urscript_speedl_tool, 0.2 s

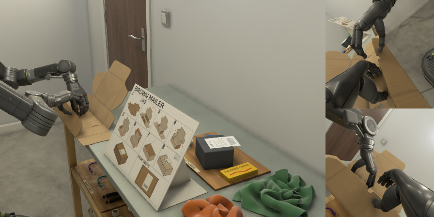R -415 679 1606, 39 82 42, 56 -57 60, 46, tips 15 18 124, 21 79 126, 4 79 125, -12 80 121, -27 82 110. L -427 733 1694, 1 100 0, -53 1 85, 50, tips 15 -15 125, 22 -79 126, 4 -79 125, -13 -80 122, -28 -82 109. Base. Camera 1571, 0 39 92, 100 1 0

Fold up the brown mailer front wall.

speedl(in_tool([0.020, -0.133, -0.100, 0.15, -0.05, 0.05]), a=5) # right
rq_move(127) # right
set_thumb([-0.001, -0.006, 0.000]) # right
set_index([0.000, 0.000, 0.000]) # right
set_middle([0.000, 0.000, 0.000]) # right
set_ring([0.000, 0.000, 0.000]) # right
set_little([0.000, 0.000, 0.000]) # right
speedl(in_tool([-0.002, 0.000, 0.001, 0.00, 0.00, 0.00]), a=5) # left
rq_move(131) # left
set_thumb([0.004, 0.005, 0.001]) # left
set_index([0.000, 0.000, 0.000]) # left
set_middle([0.000, 0.000, 0.000]) # left
set_ring([0.000, 0.000, 0.000]) # left
set_little([0.000, 0.000, 0.000]) # left
set_base([0.000, 0.000, 0.00])
